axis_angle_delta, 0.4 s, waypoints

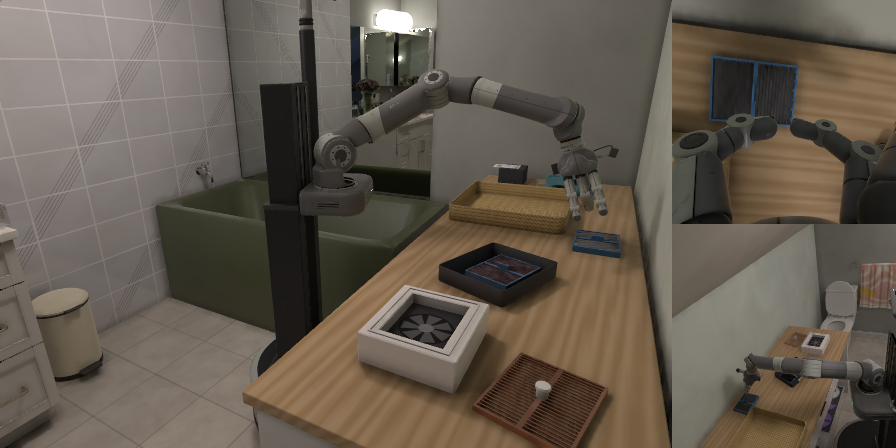R 816 -62 126, 33 -16 -93, -27 -96 7, 13, tips 0 -20 158, 30 124 157, 0 17 160, -30 123 159. Base. Camera 380 -1366 509, -22 92 -33, 97 22 -3

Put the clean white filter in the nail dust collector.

position: 4.7 3.7 -6.8; rotation: 0.19 0.86 -0.48 9.9; gripper: 1.3; thumb: 0.0 0.0 0.0; index: 0.0 -0.1 0.1; middle: 0.0 -0.1 0.0; ring: 0.0 0.3 -0.2
base: 0.0 0.0 0.0
